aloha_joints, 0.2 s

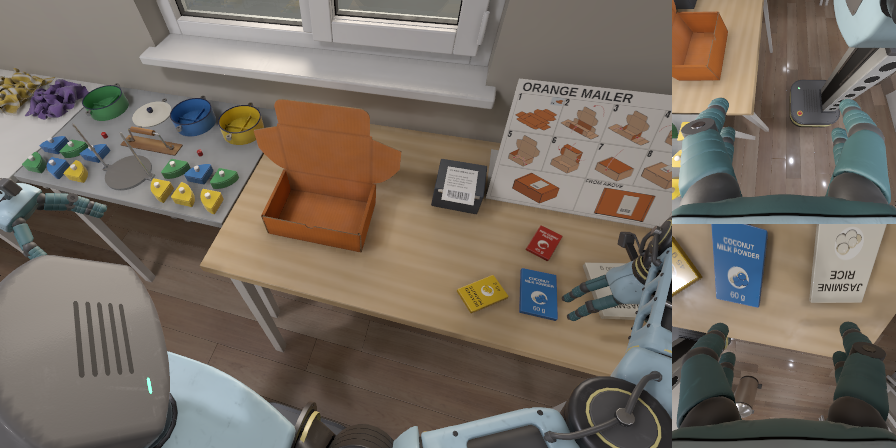R joints 114 68 -121 53 -78 89 -122, 471 -603 116, 0 0 -100, 24 -97 0, 112, tips 19 -66 131, 19 66 131, -19 66 131, -19 -66 131. L joints 140 111 -103 112 -43 114 -150, 275 364 270, 1 -71 -71, -100 -1 0, 112, tips 18 66 131, 19 -66 131, -19 -66 131, -19 66 131. Torso joints 612. Base. Camera 59 -249 821, 54 23 -81, 30 -95 -7
[2.447, 1.935, -1.805, 1.959, -0.747, 1.986, -2.620, 1.00, 0.018, 0.066, 0.131, 0.019, -0.066, 0.131, -0.019, -0.066, 0.131, -0.019, 0.066, 0.131, 1.996, 1.193, -2.115, 0.919, -1.359, 1.545, -2.128, 1.00, 0.019, -0.066, 0.131, 0.019, 0.066, 0.131, -0.019, 0.066, 0.131, -0.019, -0.066, 0.131, 0.612, 0.000, 0.000, 0.000]

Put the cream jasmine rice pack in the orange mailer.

[2.446, 1.928, -1.810, 1.957, -0.749, 1.980, -2.621, 1.00, 0.018, 0.066, 0.131, 0.019, -0.066, 0.131, -0.019, -0.066, 0.131, -0.019, 0.066, 0.131, 1.984, 1.180, -2.115, 0.899, -1.350, 1.542, -2.136, 1.00, 0.019, -0.065, 0.131, 0.019, 0.066, 0.131, -0.019, 0.066, 0.131, -0.019, -0.066, 0.130, 0.612, 0.005, -0.002, 0.000]
